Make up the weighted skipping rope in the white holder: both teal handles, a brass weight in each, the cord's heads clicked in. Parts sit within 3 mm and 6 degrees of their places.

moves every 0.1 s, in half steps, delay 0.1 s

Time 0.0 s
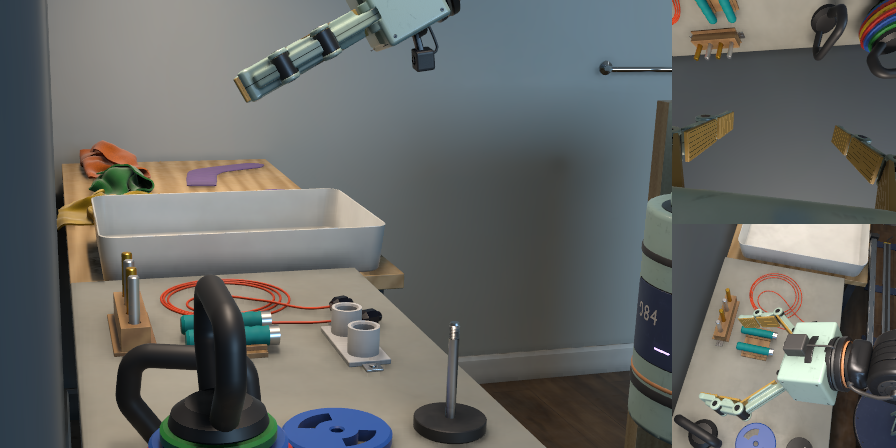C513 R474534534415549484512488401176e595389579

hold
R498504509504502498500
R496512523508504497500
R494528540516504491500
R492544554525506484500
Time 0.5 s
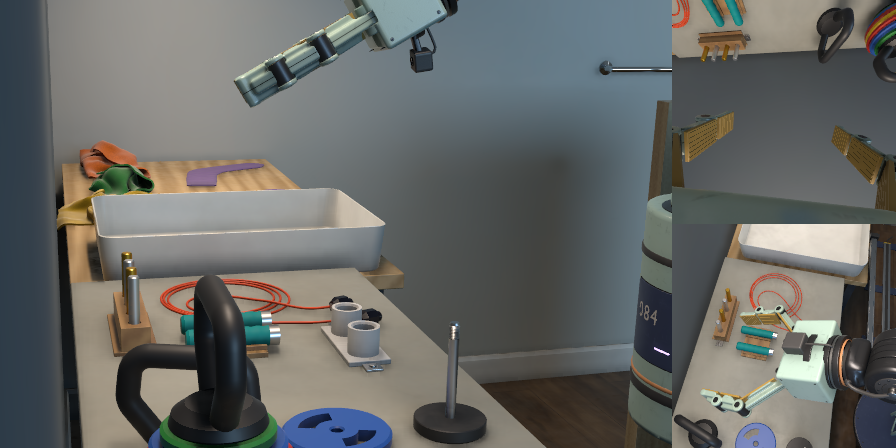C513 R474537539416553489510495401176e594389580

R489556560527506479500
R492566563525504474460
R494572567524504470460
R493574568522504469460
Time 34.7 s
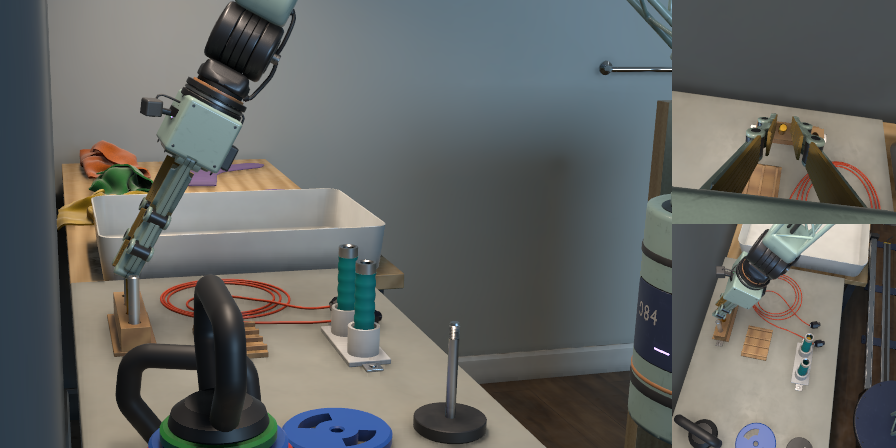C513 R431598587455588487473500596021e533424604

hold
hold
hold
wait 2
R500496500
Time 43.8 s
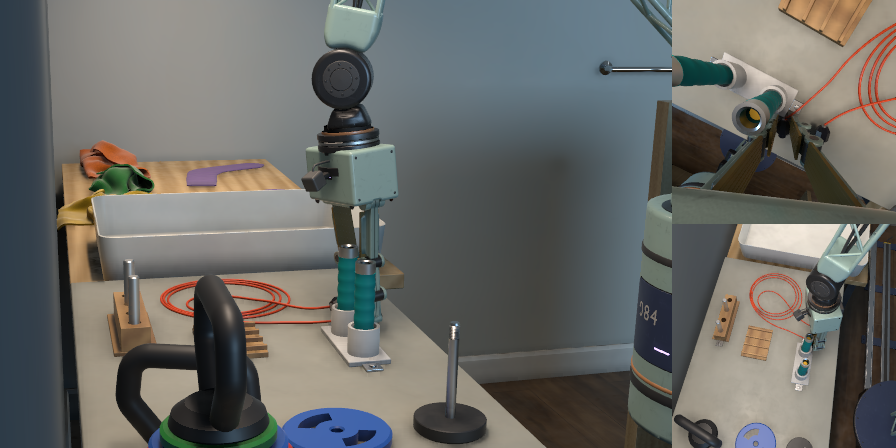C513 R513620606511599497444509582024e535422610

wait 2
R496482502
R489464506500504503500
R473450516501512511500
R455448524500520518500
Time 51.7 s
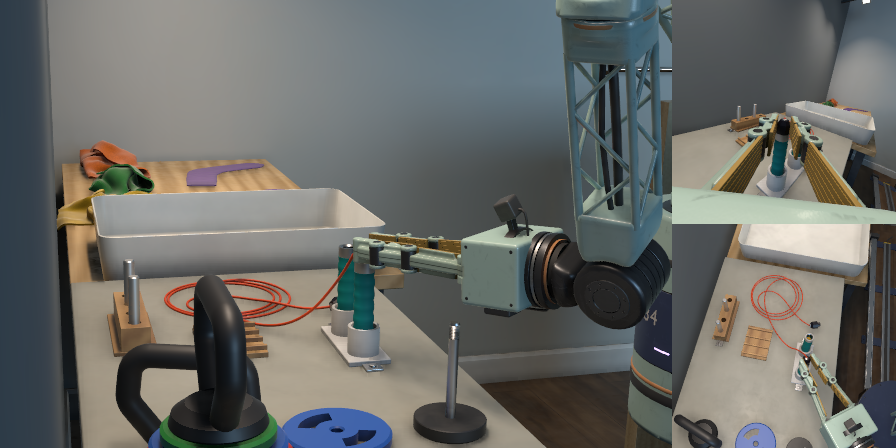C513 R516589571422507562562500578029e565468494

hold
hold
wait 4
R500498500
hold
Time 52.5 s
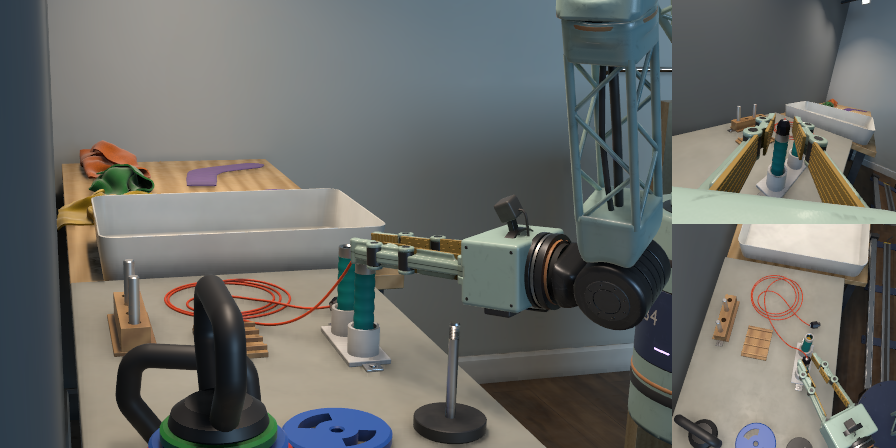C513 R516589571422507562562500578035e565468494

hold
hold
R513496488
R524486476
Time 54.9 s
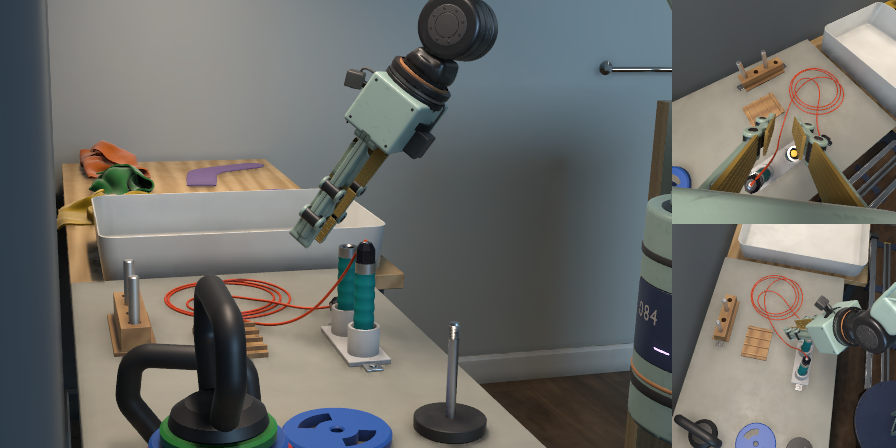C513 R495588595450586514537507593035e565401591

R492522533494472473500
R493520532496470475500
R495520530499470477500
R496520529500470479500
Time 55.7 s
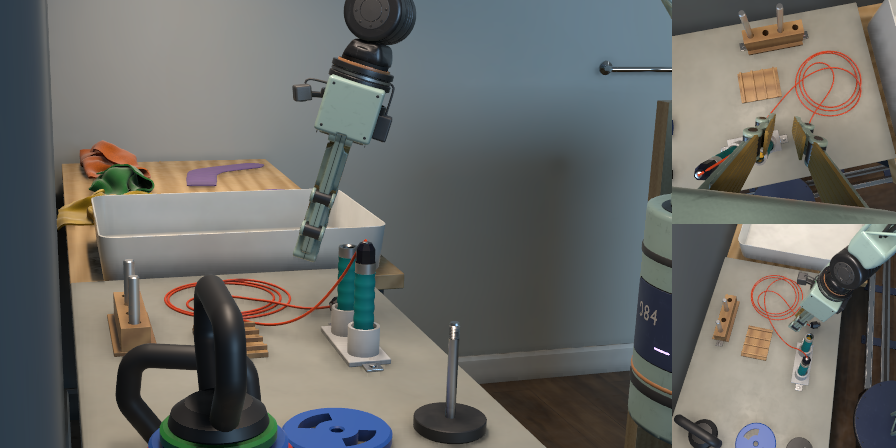C513 R493595605473596498505503600035e558403609

R501506508501494496500
R498504506503494497500
R500504503503494497500
R502504504502496494500
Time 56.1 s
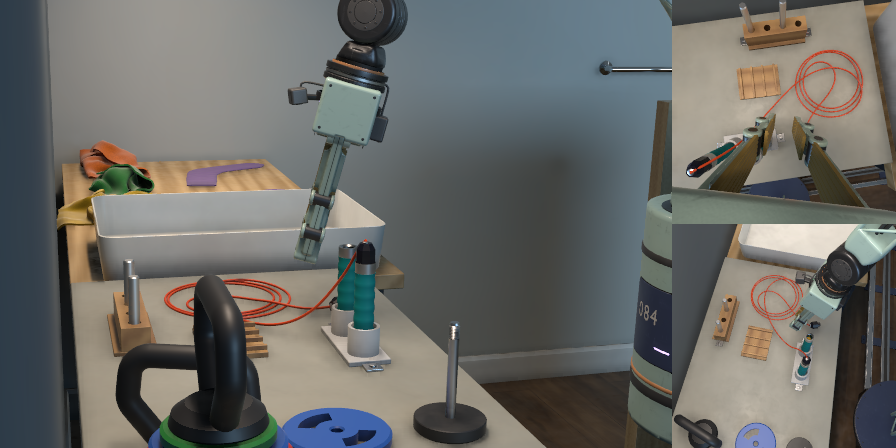C513 R493596606476597498500502600035e557404610

R500506506502494494500
R499508510502490494500
R501512517502482489500
R501520523505474483500
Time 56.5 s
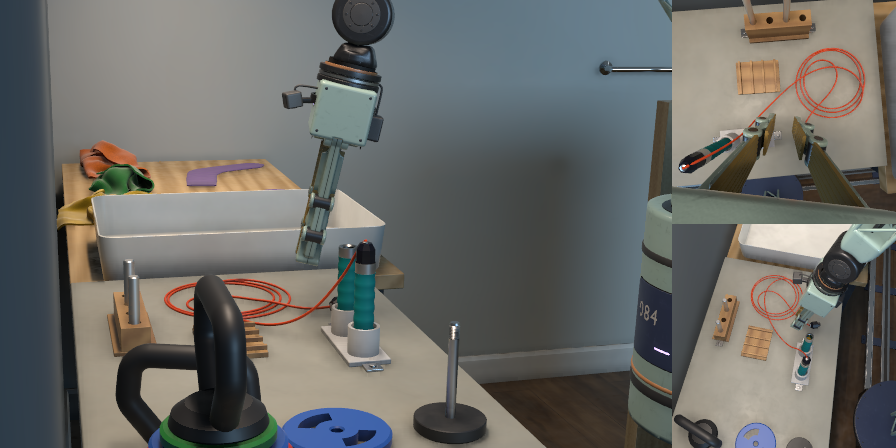C513 R493597608482598498491501600035e555406612

R503522524507470480500
R504522522509470478500
R506522524510470480500
R506524524510470480500
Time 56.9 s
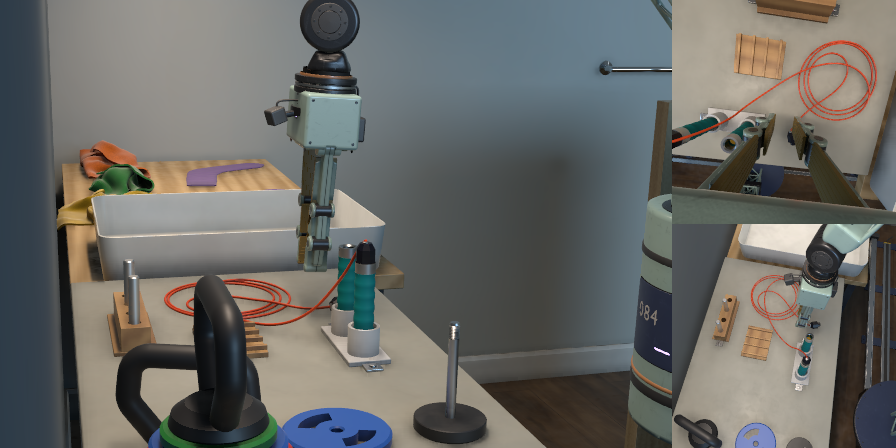C513 R494602613498600501468499595035e547411613

R510522522510472480500
R513524522510472480500
R517524517510476482500
R518524516508482485500
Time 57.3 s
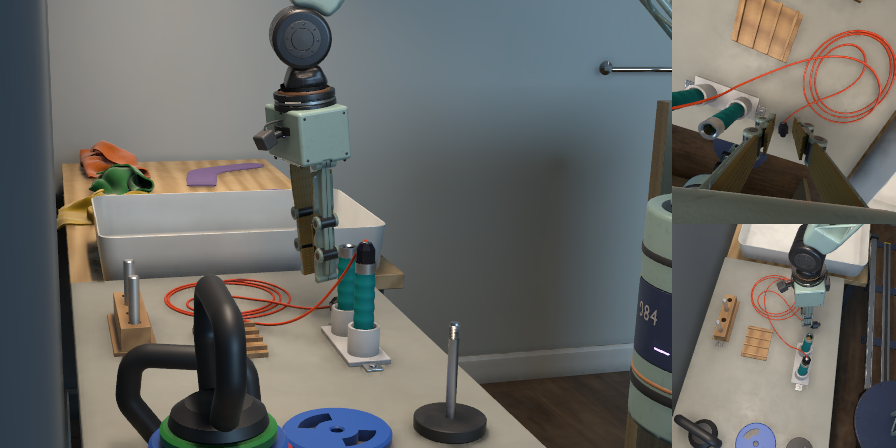C513 R497607618512599508449500586035e539418612

R519520512506488490500
R516516509504494493500
R511506502
R503502500501500499500
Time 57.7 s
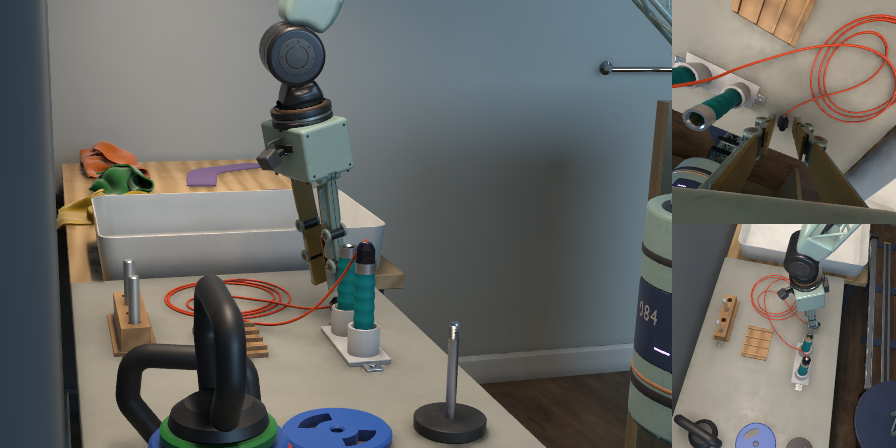C513 R500611620518598511444501583035e536421612

hold
hold
R503514503
R506528502
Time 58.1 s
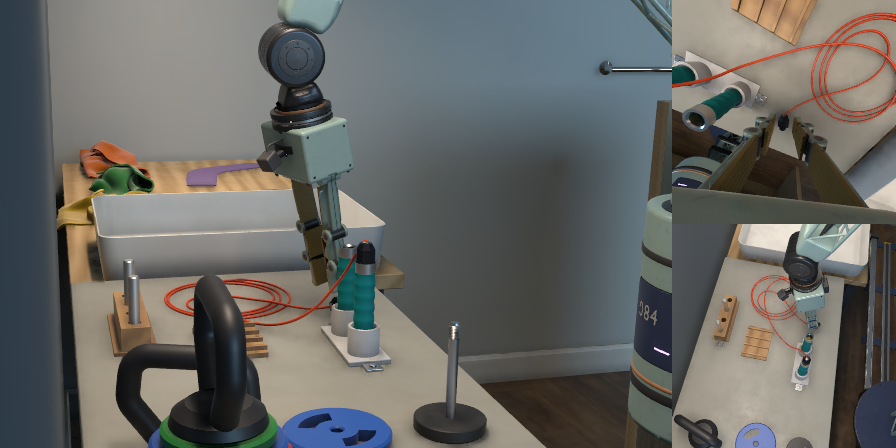C513 R501612620518598511444500583035e535422612

R507536504
R507532504
R506526502
R504520501
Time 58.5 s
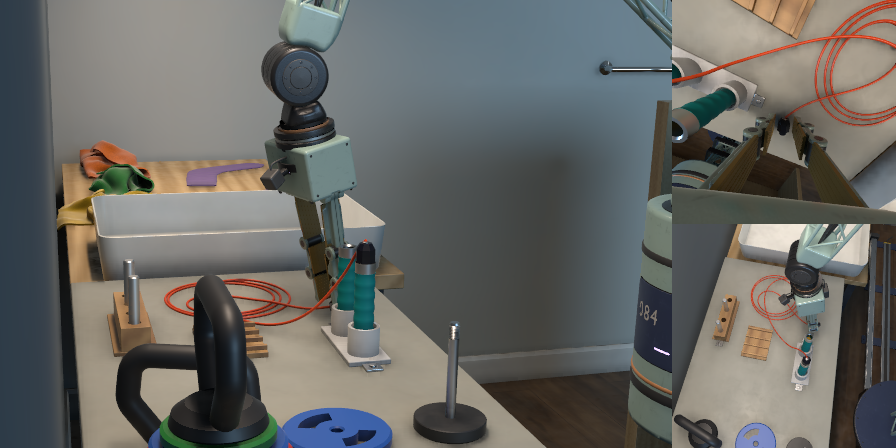C513 R502619621518598511445501583035e531427612

R501510501
hold
hold
R501500499500500500465
hold
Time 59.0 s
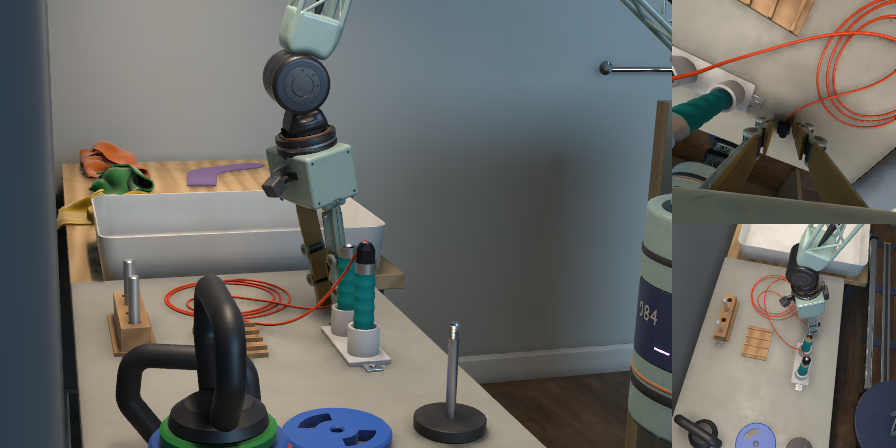C513 R502620621518598511444501583035e530427612

R500500500
hold
hold
hold
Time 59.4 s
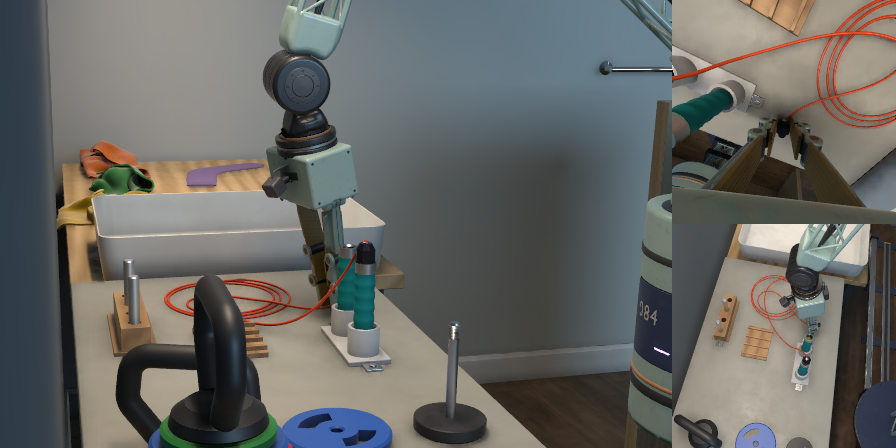C513 R502620621518598511444501583024e530427612

hold
hold
R500480500501498501500
R501462499502496504500
R504452496499488513500
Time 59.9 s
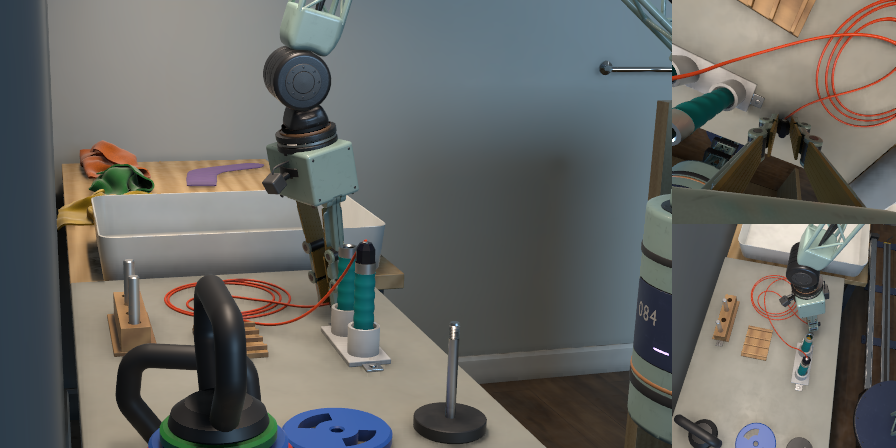C513 R502616621516598512443499582024e533424611

R501456493496480520500
R502458489494476524500
R499462489493476526500
R498466487492476525500
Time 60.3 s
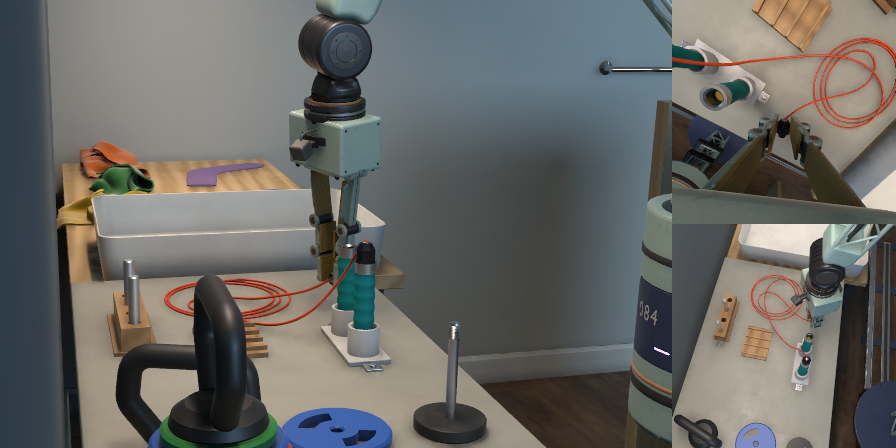C513 R502607618497599510431490572024e546412611

R498468487489478525500
R499474489489480522500
R501478490488484519500
R499482489487486518500
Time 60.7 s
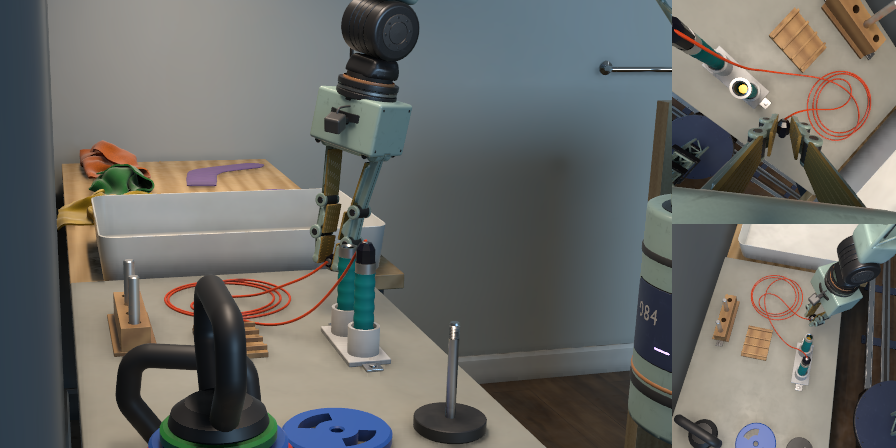C513 R502600616479598501423483561024e555405615

R502482486483484519500
R503478484477482523500
R502474483473484524500
R500474482470484522500
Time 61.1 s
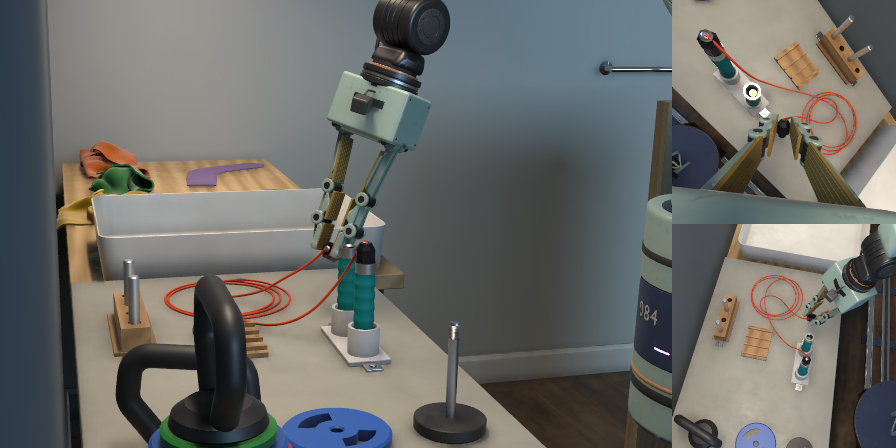C513 R502595613464592484419478555024e560402623

R500476482469484520500
R502476483467486519500
R502478483466488518500
R503478484464488516500
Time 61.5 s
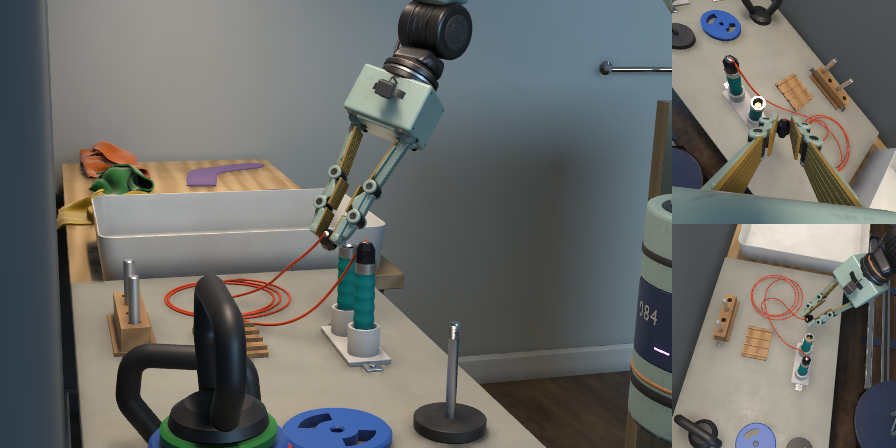C513 R502589609455580462417478551024e559404636

R500478484461488517500
R502482483461488514500
R503484484461488514500
R505484486460490512500
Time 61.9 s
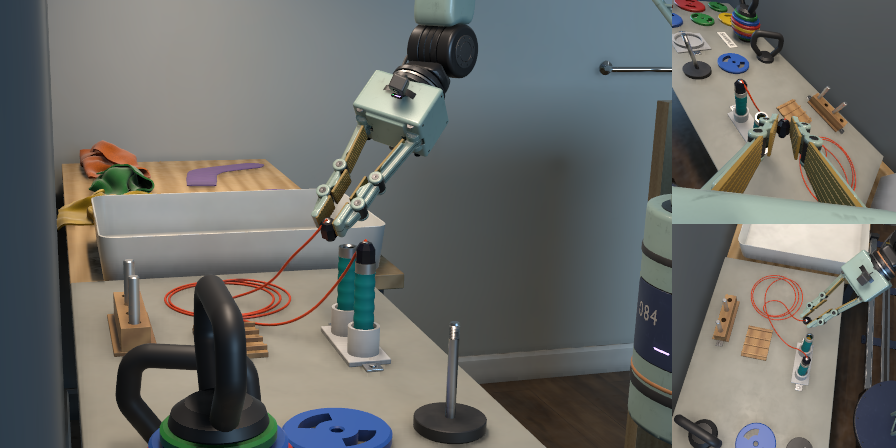C513 R502584605451563440415481550024e552413653

R506486487458490511500
R509490484459488510500
R509492484461488508500
R512496484461490508500
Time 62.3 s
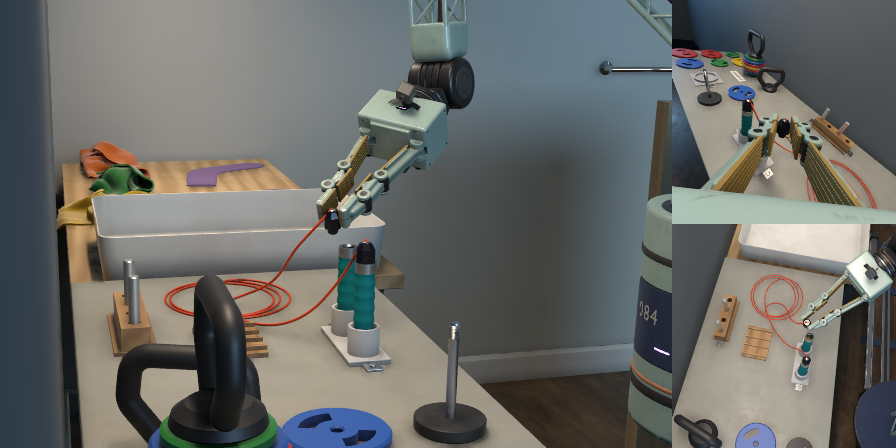C513 R504581602452541422413489548024e542428669

R515500486463490505500
R518506486469492502500
R519510488479494500500
R516514491487498497500
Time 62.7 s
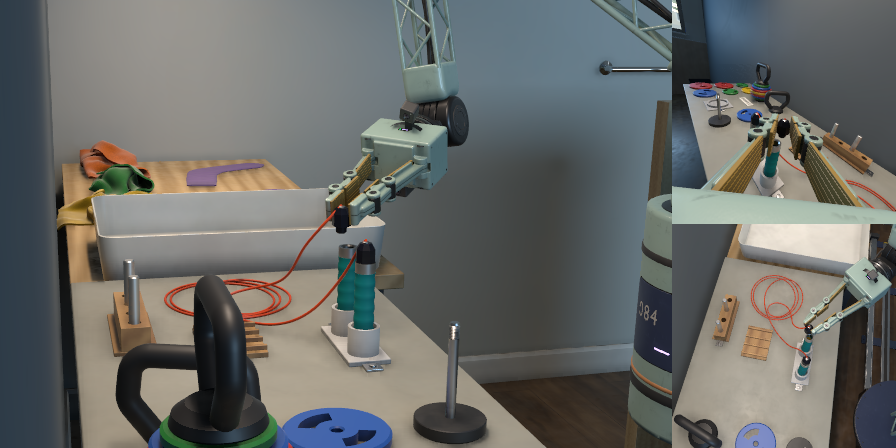C513 R507581599456522413411497545024e532445679

hold
R504504498499498499500
hold
hold
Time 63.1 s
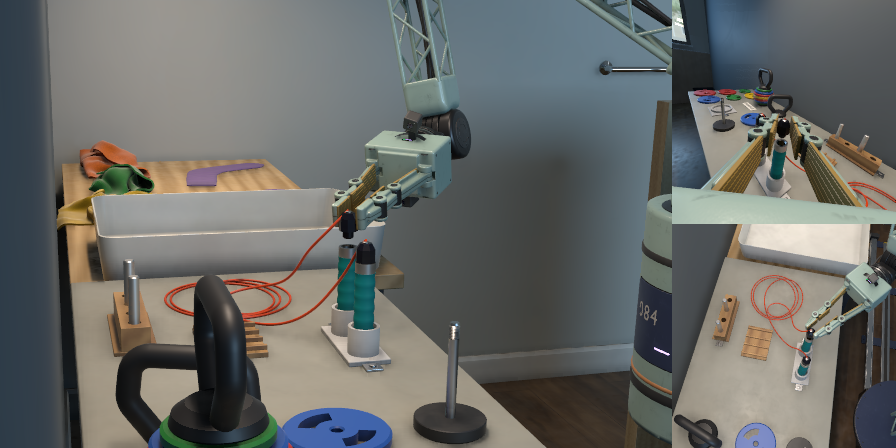C513 R509582598457520412410500544024e530448681

hold
R500510503503500500500
R502518504504500498500
R500520503
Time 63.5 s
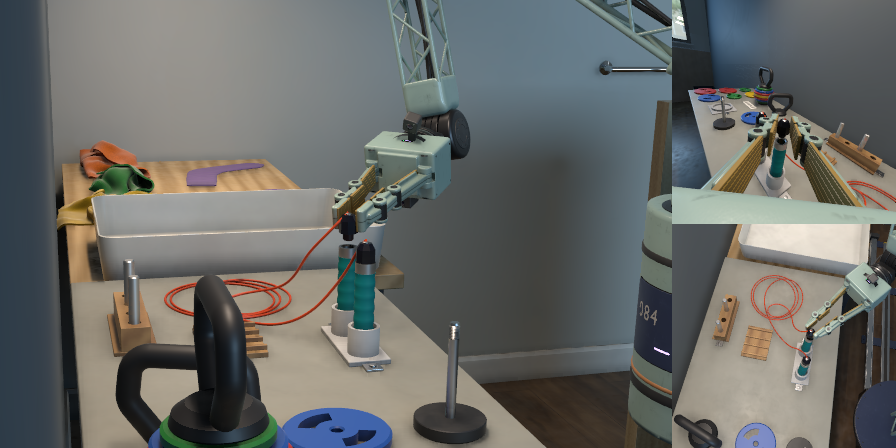C513 R509584599457521412410499544024e530449681

R500518500
R500516500
R500516500
R500516500
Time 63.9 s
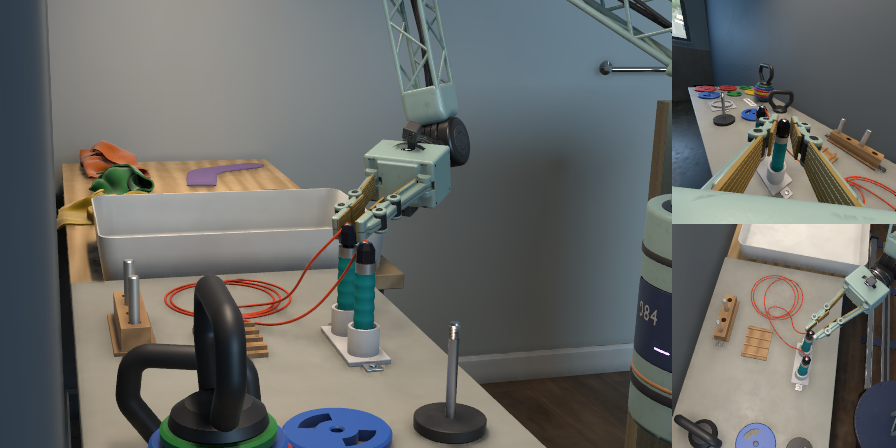C513 R509587599457521412410499544024e528453682

R500516500
R500512500
R500510500
R499500499
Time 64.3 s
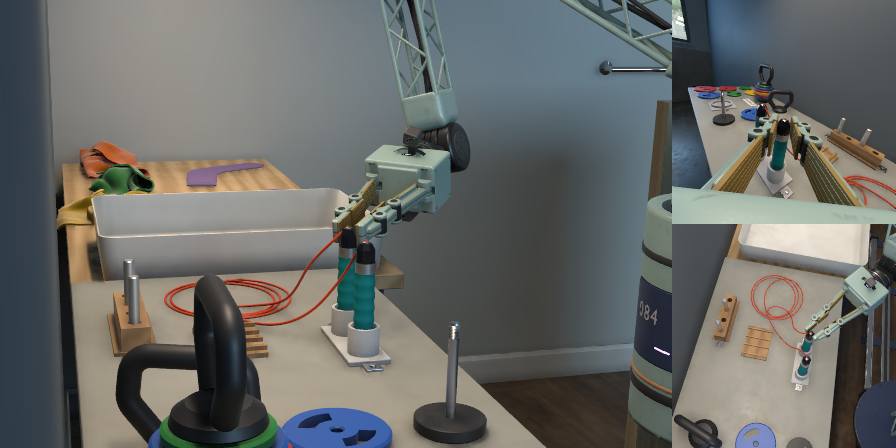C513 R509588599457520412410499544024e527455683

R500490500
R501488499
hold
hold
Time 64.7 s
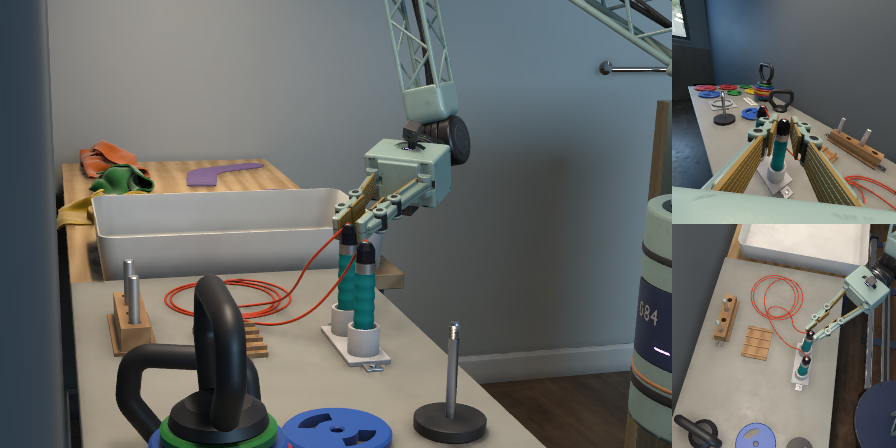C513 R509587598457523413410499544024e529451681

hold
hold
R500504500
R500508500500502500511
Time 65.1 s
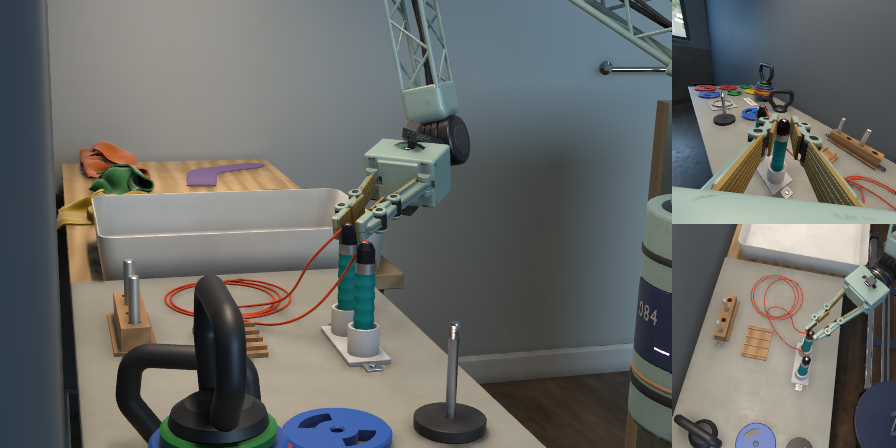C513 R509587599457522413410499544024e529452682

hold
hold
hold
hold
hold
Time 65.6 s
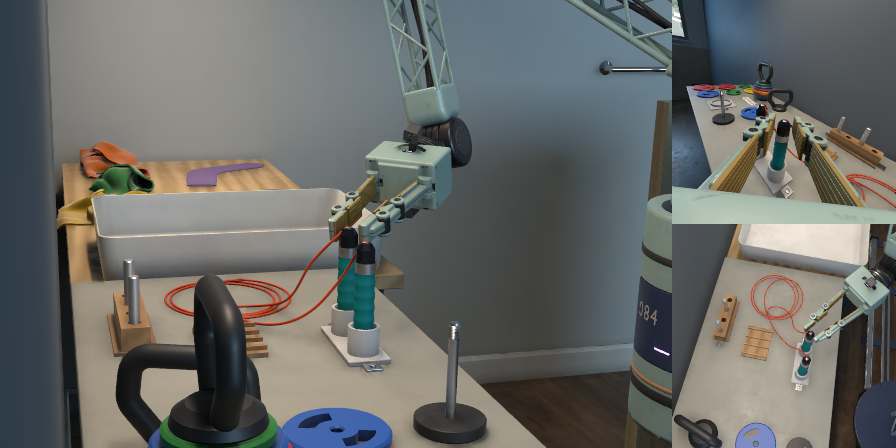C513 R509588599456522413411499545035e528453682

R506496514
R513486528
R518470534507498495500
R515458532514496491500
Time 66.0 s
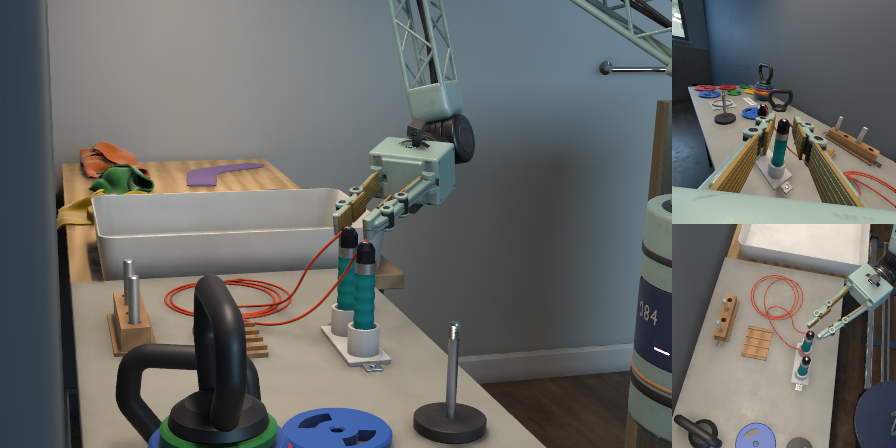C513 R511585604456524413411500545035e534447685

R514452523519496488500
R508454518522498487500
R505456512522500487500
R504458511521500489500
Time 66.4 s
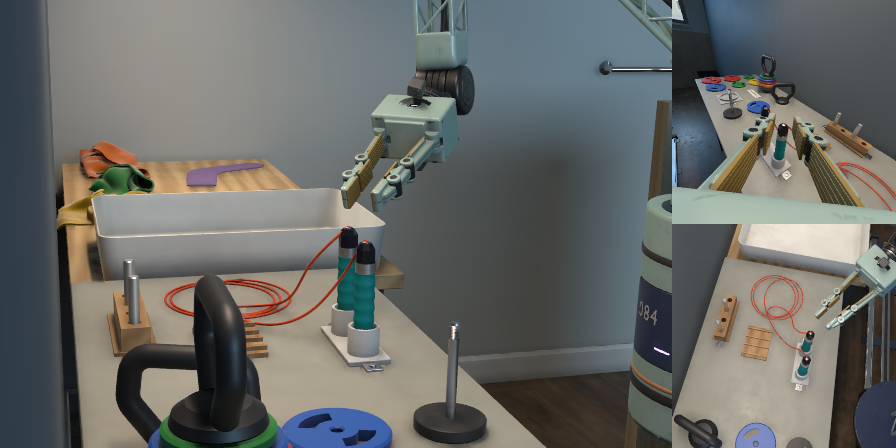C513 R514575608460540417410502544035e551423675

R505460510518502492500
R503466505514502496500
R502476504510500498500
hold
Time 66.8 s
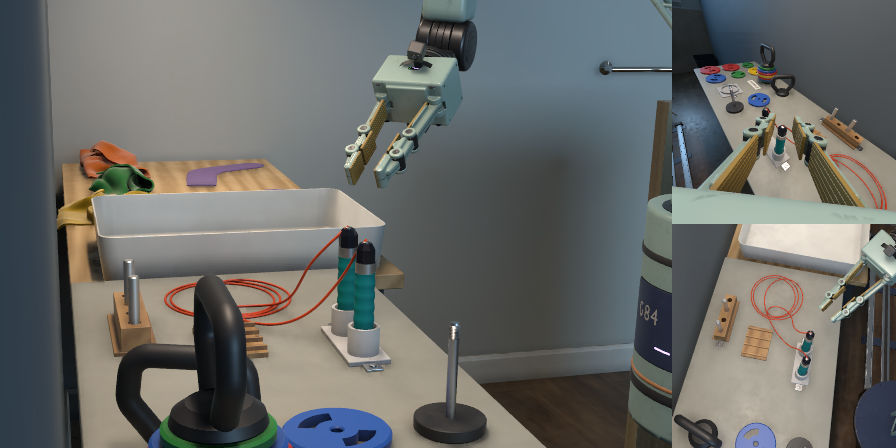C513 R514567609462551423411501545035e565408664

R500498500
hold
hold
hold
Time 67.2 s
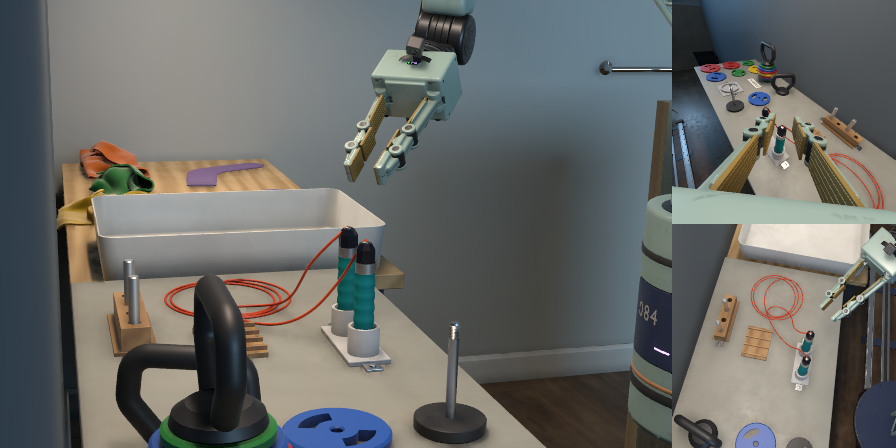C513 R514567609462551423410500544035e565408664

hold
hold
hold
hold
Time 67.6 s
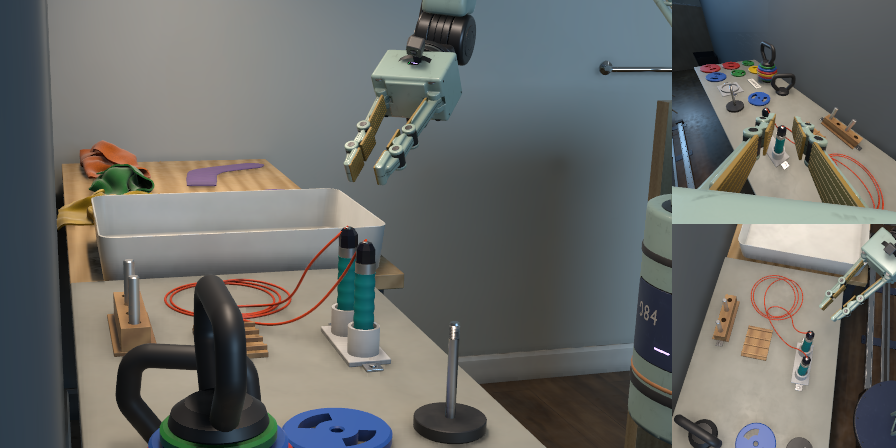C513 R514567609462551423410501544035e565408664

hold
hold
hold
hold
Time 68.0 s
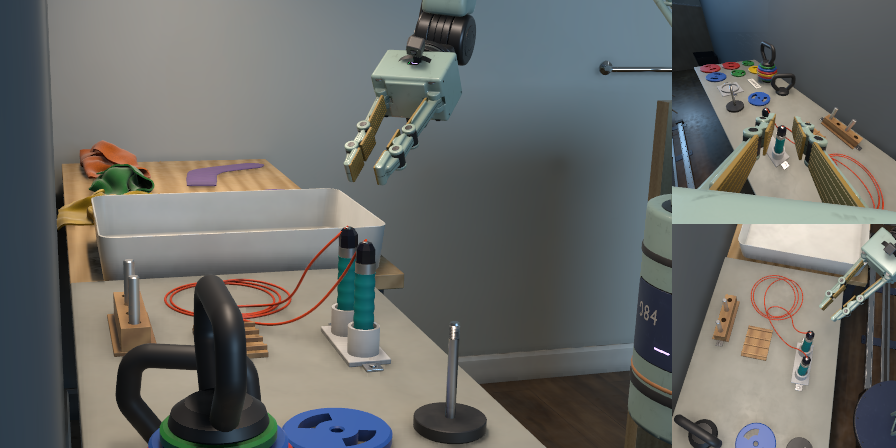C513 R514567609462551423410500544035e565408664

done
